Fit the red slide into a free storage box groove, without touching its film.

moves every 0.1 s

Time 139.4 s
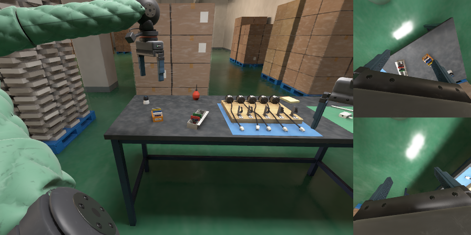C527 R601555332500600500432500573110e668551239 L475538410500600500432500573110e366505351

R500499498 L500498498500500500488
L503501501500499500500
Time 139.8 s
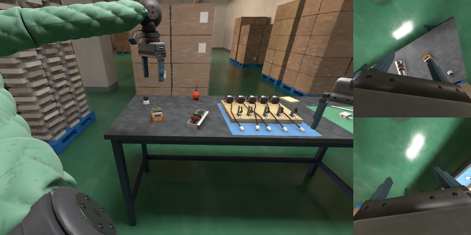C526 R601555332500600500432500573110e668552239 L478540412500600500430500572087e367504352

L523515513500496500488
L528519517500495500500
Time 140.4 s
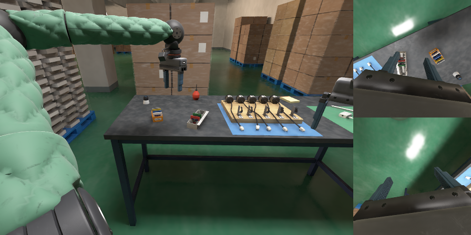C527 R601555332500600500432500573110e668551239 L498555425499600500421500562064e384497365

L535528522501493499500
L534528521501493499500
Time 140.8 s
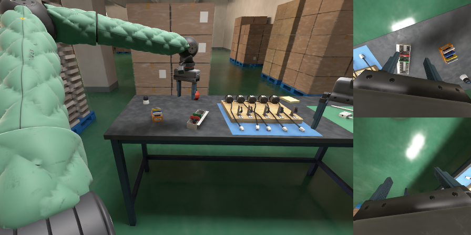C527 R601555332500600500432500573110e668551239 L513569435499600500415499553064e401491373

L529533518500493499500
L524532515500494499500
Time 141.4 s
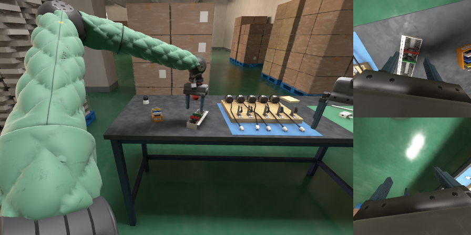C527 R601555332500600500432500573110e667551238 L523586442500600499410500544064e417492381

L500503499
L500500499
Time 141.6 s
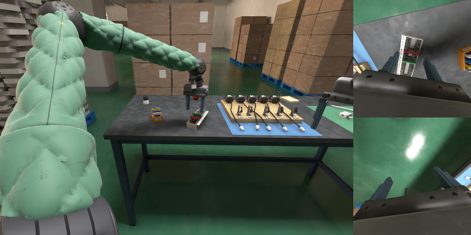C527 R601555332500600500432500573110e667551238 L523588442500600500410500543064e417493382

hold
L500498499
hold
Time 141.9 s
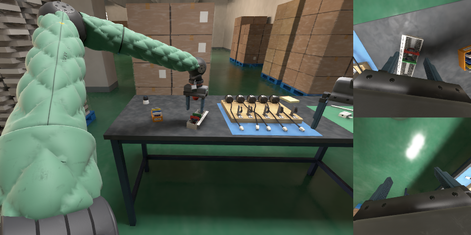C527 R601555332500600500432500573110e667551238 L523588442500600500410500543064e417493382

hold
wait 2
L499496497
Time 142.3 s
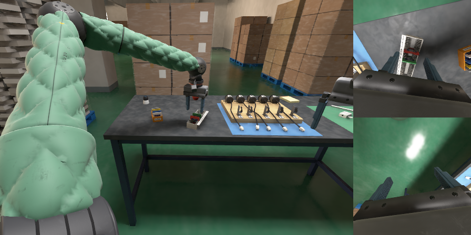C527 R601555332500600500432500573110e667551238 L523588442500600500410500543064e417493382

hold
hold
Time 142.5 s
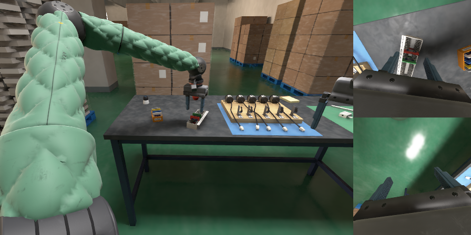C527 R601555332500600500432500573110e667551238 L523587442500600500410500543064e417493381

hold
L501503499
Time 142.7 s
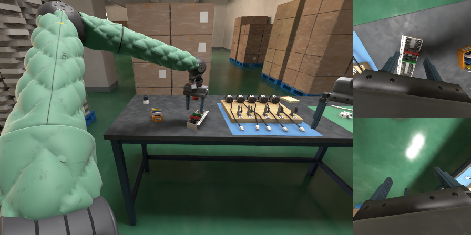C527 R601555332500600500432500573110e667551239 L523587442500600500410500543064e417493382

L502508500
L501513500
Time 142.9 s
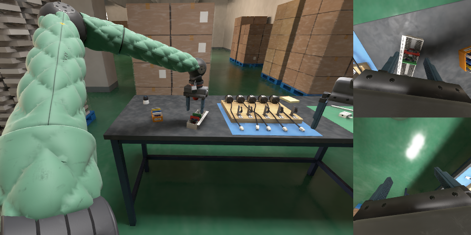C527 R601555332500600500432500573110e667551239 L524590442500600500410500543064e418493382

L501515499500500501496
L500514499
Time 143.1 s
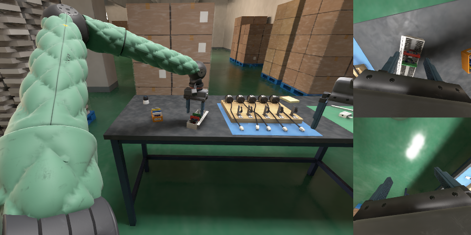C527 R601555332500600500432500573110e667551238 L524593442500600500410500543064e419494383

L500513499
L499510498e511504506
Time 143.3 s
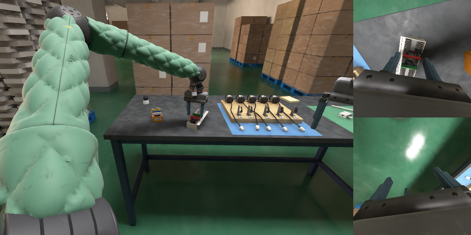C527 R601555332500600500432500573110e667551238 L524596442499600500410499543060e420495384

L499507498e510503505
Le509503505
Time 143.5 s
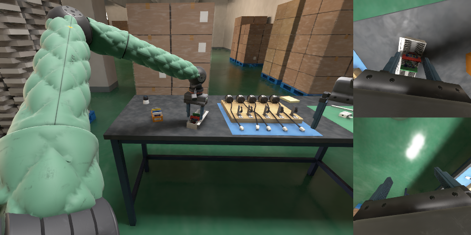C527 R601555332500600500432500573110e667551238 L524599442499600500410499543060e420495384

hold
L500498499500500499486
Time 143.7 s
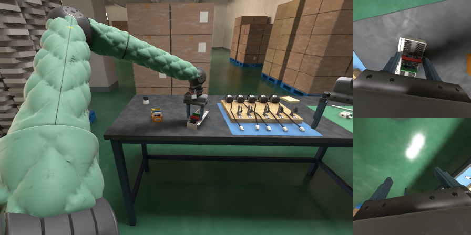C527 R601555332500600500432500573110e667551238 L524599442499600500410500543060e420495384

hold
hold
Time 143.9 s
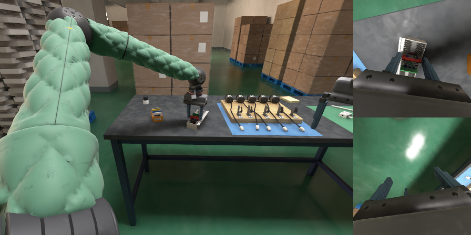C527 R601555332500600500432500573110e667551238 L524599442500600500410500543055e420496384

hold
L500498498
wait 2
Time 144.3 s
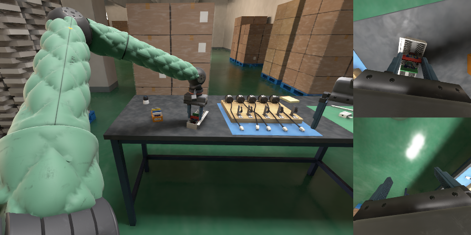C527 R601555332500600500432500573110e667551238 L524599442500600500410500543049e420496384

hold
L500495499500500500505
L500492499
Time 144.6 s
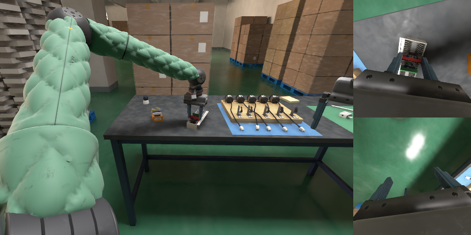C527 R601555332500600500432500573110e667551238 L524599442500600500410500543049e420496384

L500488498
L500485498
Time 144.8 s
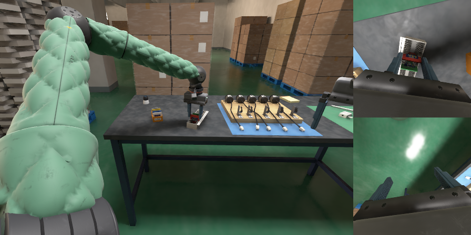C527 R601555332500600500432500573110e667551238 L524597442500600500410500543049e420495384

L500481499
L499479499
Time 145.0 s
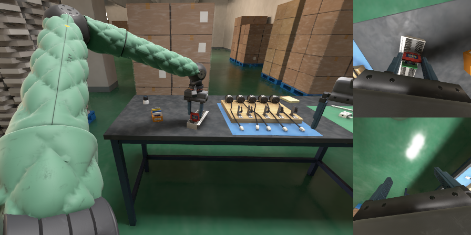C527 R601555332500600500432500573110e667551238 L524593442500600500410501543049e419494383

L499476499
L498474499500499501500
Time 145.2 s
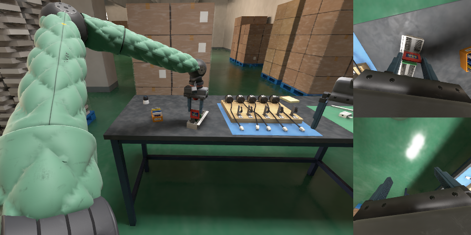C527 R601555332500600500432500573110e667551238 L524589442501600500410501543049e418493382

L490475501500495501500
L480478505500490500500
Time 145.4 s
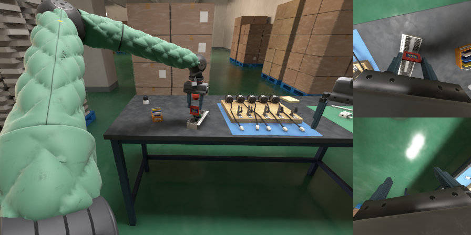C527 R601555332500600500432500573110e667551238 L522583442500600500408500540049e416491381

L467483508500486500500e484500493
R499498499 L459487510500484500500e480502492
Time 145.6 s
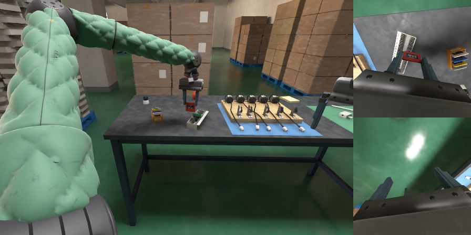C527 R601555332500600500432500573110e667551239 L518581444500600500406500533049e411491378

L456490511501483500500
L455494512501483501500
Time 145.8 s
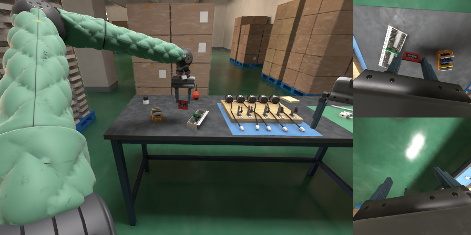C527 R601555332500600500432500573110e668551239 L506578447501600500402501518049e404493375

L455497512500484501500
L455498511500484501500
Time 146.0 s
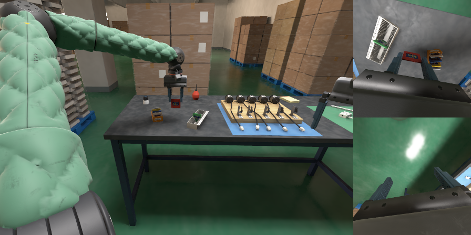C527 R601555332500600500432500573110e668551239 L496578450500600500400500506049e398495373

R500499498 L455501511500483501500e483507493
L457503511500484500500e487505494
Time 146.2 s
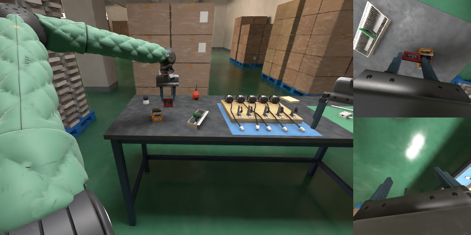C527 R601555332500600500432500573110e668551238 L486578453500600500400500492049e393496370

L464505509500487500500
L470507507500490501500
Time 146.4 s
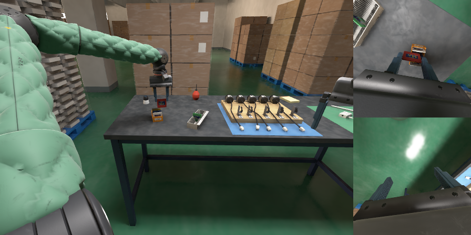C527 R601555332500600500432500573110e668551238 L478580455501600500402501482049e389497368

L481509504
L490508501
